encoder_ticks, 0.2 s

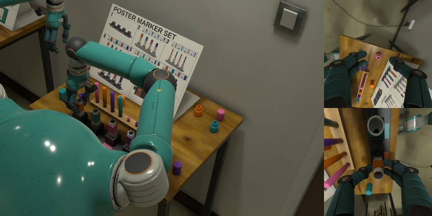R joints 123 10 -75 76 92 -88 -78, 411 189 84, -1 3 -100, -99 16 2, 21, tips 0 -19 145, 12 19 147, -12 19 147. L joints 133 84 -102 83 -71 87 28, 566 384 172, 0 0 -100, 100 8 0, 51, tips 0 35 145, 12 -33 147, -12 -34 147. Torso joints 357. Base. Camera -436 -502 1069, 67 30 -67, 47 -88 7
3450,2166,1197,2915,3094,1042,1155,21,0,-19,145,12,19,147,-12,19,147,3562,3006,886,2991,1243,3032,2370,51,0,35,145,12,-33,147,-12,-34,147,357,0,0,2048

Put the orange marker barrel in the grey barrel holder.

3457,2168,1204,2915,3100,1034,1155,26,0,-22,145,12,22,147,-12,22,147,3562,3006,886,2991,1243,3032,2370,51,0,34,145,12,-34,147,-12,-34,147,357,0,0,2048
